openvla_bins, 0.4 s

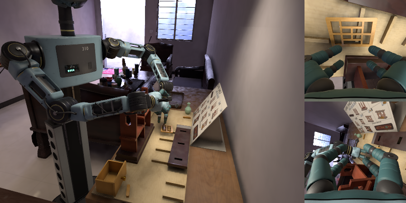R 58 3 867, 51 0 86, 14 99 -9, 35, tips 19 -26 131, 19 25 131, -19 25 131, -19 -25 131. L 60 125 1144, -10 97 21, -7 20 -98, 50, tips 18 33 116, 19 -33 116, -19 -33 116, -19 33 116. Base. Camera 628, 3 -92 -39

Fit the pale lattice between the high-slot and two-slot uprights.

128 128 128 128 128 128 79 128 128 128 128 128 128 128 128 128 128 128 128 128 145 136 128 128 128 113 128 128 128 128 128 128 128 128 128 128 128 128 128 128 128
